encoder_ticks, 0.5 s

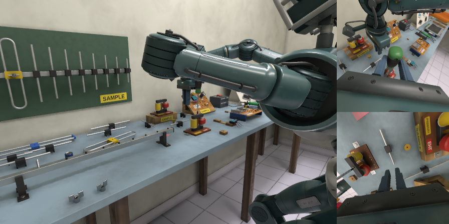R joints 116 10 -129 60 -50 78 144, 579 -105 125, 0 0 -100, 95 -31 0, 15. L joints 110 40 -93 114 92 -36 -163, 464 -31 252, 38 -76 -53, -90 -43 -2, 33. Torso joints 244. Base. Camera 4 739 323, 62 -75 -24, -77 -64 -2
3373,2159,579,2726,1485,2933,3684,15,3294,2498,991,3345,3094,1639,195,33,244,0,0,2048

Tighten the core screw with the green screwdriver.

3374,2159,580,2727,1485,2933,3685,56,3331,2494,987,3359,3047,1609,295,0,243,0,0,2048
